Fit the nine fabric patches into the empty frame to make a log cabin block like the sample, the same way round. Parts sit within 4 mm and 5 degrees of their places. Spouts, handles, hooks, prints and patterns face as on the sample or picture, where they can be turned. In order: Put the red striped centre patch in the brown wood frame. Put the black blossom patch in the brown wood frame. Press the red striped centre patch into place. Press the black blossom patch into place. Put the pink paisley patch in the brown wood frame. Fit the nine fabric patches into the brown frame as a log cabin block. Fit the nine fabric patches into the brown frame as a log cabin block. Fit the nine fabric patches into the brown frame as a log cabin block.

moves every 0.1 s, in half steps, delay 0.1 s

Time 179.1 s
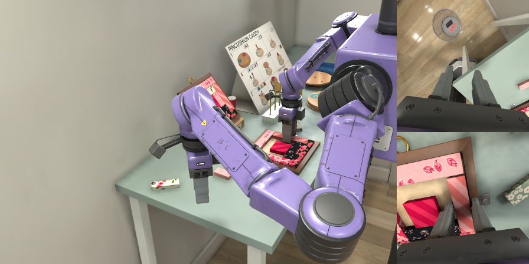C530 R568681546500600500555500583034e628601600 L493641425500600500489500599037e542606360

R500498500
R500494500
R500486500
R500480500
R500482500
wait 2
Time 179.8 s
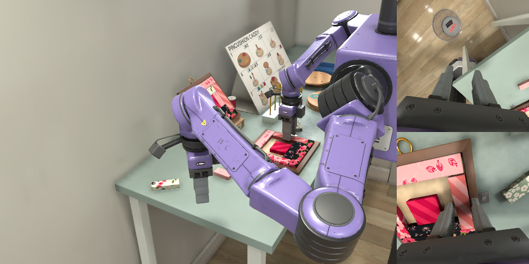C530 R568679546500600500555500583034e628599600 L493641425500600500489500599037e542606360

hold
hold
R500496500
R500492500e506506500
R500486500e506498502
R501482503500502500500e506498500
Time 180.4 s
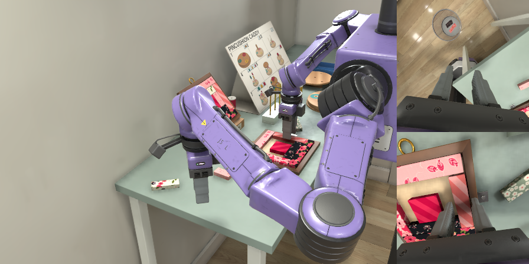C530 R568677546501600500555500583034e628599601 L493641425500600500489500599037e542606360

R506476513502512501500
R510476523500524500500
R515480534500536500500
R519486540500544500503
R522492543500546500500
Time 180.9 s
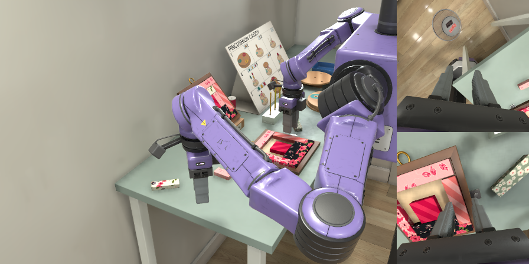C530 R570673550500600500566500575034e632597601 L493641425500600500489500599037e542606360

R521496545500546500500
R521498545500546500500
R521498545500546500500
R521500545502548501500
R521500545502548501500
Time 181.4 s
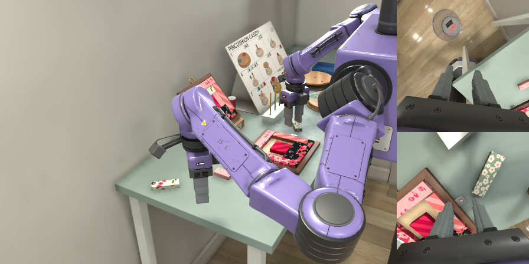C530 R574672559500600500587500550037e643595601 L493641425500600500489500599037e542606360

R520500547502546501500
R520502547500546500500
R520504547500546500500
R519510544500546500500
R519514540500542500500
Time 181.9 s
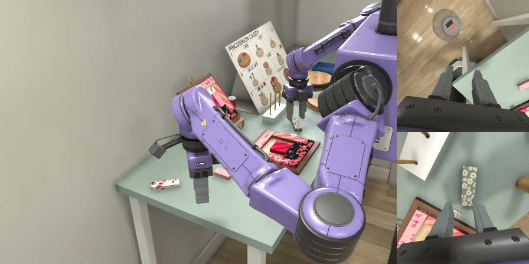C530 R579673568499600500598501518037e652593600 L493641425500600500489500599037e542606360

R515518534500536500500
R511514521500524500500
hold
hold
hold
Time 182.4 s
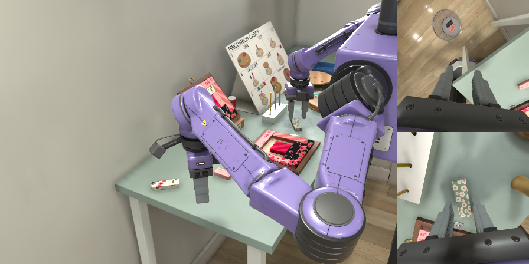C530 R581675574499600500600501498037e657593598 L493641425500600500489500599037e542606360

hold
R500508500
R500518500
R500532500501500498500
R500542500e486516503
R498540499
